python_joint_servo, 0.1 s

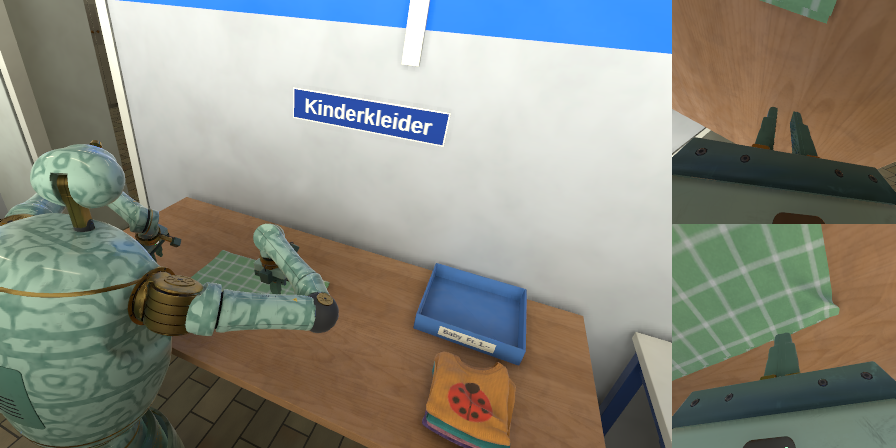R joints 77 52 -66 118 122 -131 114, 456 -254 865, 1 -9 -100, -10 -99 9, 0. L joints 110 38 -108 136 111 -119 54, 415 191 880, 30 30 -91, -95 -3 -32, 20. Torso joints 234. Base. Camera -312 -746 1665, 80 33 -51, 41 -91 6
right.servo_j([1.342, 0.914, -1.157, 2.068, 2.132, -2.284, 1.994])
right.gripper.move(0.000)
left.servo_j([1.922, 0.655, -1.877, 2.366, 1.931, -2.085, 0.936])
left.gripper.move(0.020)
torso.move(0.234)
base.move(0.000, 0.000, 0.000)

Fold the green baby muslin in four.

right.servo_j([1.353, 0.904, -1.165, 2.071, 2.142, -2.284, 2.010])
right.gripper.move(0.040)
left.servo_j([1.919, 0.659, -1.860, 2.349, 1.936, -2.083, 0.885])
left.gripper.move(0.044)
